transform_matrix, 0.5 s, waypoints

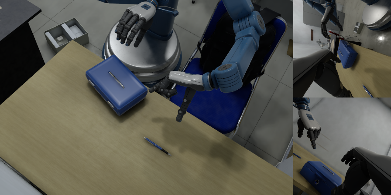R 492 236 156, 76 4 -64, 64 4 77, 112, tips 21 0 177, 30 133 178, 6 134 178, -18 134 173, -39 134 152. L 666 527 165, 64 -17 -75, 26 96 1, 99, tips 21 16 175, 22 -149 176, 9 -62 105, -14 -57 94, -30 -55 85. Camera 1191 714 1177, -43 -23 -87, -57 82 7
right matrix: -0.056 0.643 0.764 0.492 0.998 0.038 0.041 0.236 -0.002 0.765 -0.644 0.156; gripper: 0.112; thumb: 0.021 0.000 0.177; index: 0.030 0.133 0.178; middle: 0.006 0.134 0.178; ring: -0.018 0.134 0.173; little: -0.039 0.134 0.152
left matrix: -0.721 0.263 0.641 0.666 0.203 0.965 -0.167 0.527 -0.662 0.010 -0.749 0.165; gripper: 0.099; thumb: 0.021 0.016 0.175; index: 0.022 -0.149 0.176; middle: 0.009 -0.062 0.105; ring: -0.014 -0.057 0.094; little: -0.030 -0.055 0.085

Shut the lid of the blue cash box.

right matrix: -0.048 0.641 0.766 0.488 0.999 0.036 0.033 0.231 -0.007 0.767 -0.642 0.160; gripper: 0.136; thumb: 0.021 -0.015 0.176; index: 0.030 0.148 0.177; middle: 0.006 0.149 0.178; ring: -0.018 0.150 0.173; little: -0.040 0.147 0.146
left matrix: -0.721 0.262 0.641 0.666 0.203 0.965 -0.166 0.527 -0.662 0.010 -0.749 0.164; little: -0.030 -0.056 0.084
